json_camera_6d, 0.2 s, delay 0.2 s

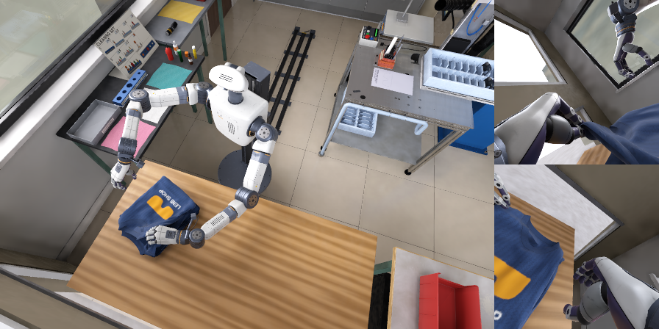R -587 89 1242, 0 47 88, -64 68 -36, 50, tips 15 14 124, 21 79 126, 4 79 126, -13 79 121, -28 82 109. L -443 314 1148, -85 20 48, 52 44 73, 0, tips 15 -36 126, 21 -51 126, 3 -50 127, -13 -47 122, -28 -49 109. Base. Camera 1333, -1 -48 -88
{"right": {"position": [-0.587, 0.089, 1.242], "rotation": [0.765, 0.568, -0.304, -0.644, 0.676, -0.359], "gripper": 0.050, "thumb": [0.015, 0.014, 0.124], "index": [0.021, 0.079, 0.126], "middle": [0.004, 0.079, 0.126], "ring": [-0.013, 0.079, 0.121], "little": [-0.028, 0.082, 0.109]}, "left": {"position": [-0.443, 0.314, 1.148], "rotation": [0.064, -0.873, 0.484, 0.518, 0.444, 0.731], "gripper": 0.000, "thumb": [0.015, -0.036, 0.126], "index": [0.021, -0.051, 0.126], "middle": [0.003, -0.050, 0.127], "ring": [-0.013, -0.047, 0.122], "little": [-0.028, -0.049, 0.109]}, "base": [0.000, 0.000, 0.000]}

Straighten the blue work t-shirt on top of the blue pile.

{"right": {"position": [-0.587, 0.089, 1.243], "rotation": [0.765, 0.567, -0.305, -0.644, 0.676, -0.359], "gripper": 0.050, "thumb": [0.015, 0.014, 0.124], "index": [0.021, 0.079, 0.126], "middle": [0.004, 0.079, 0.126], "ring": [-0.013, 0.080, 0.121], "little": [-0.028, 0.082, 0.109]}, "left": {"position": [-0.447, 0.307, 1.149], "rotation": [0.193, -0.856, 0.479, 0.649, 0.478, 0.592], "gripper": 0.000, "thumb": [0.017, -0.056, 0.120], "index": [0.020, -0.043, 0.123], "middle": [0.004, -0.044, 0.123], "ring": [-0.013, -0.047, 0.122], "little": [-0.027, -0.049, 0.109]}, "base": [0.000, 0.000, 0.001]}
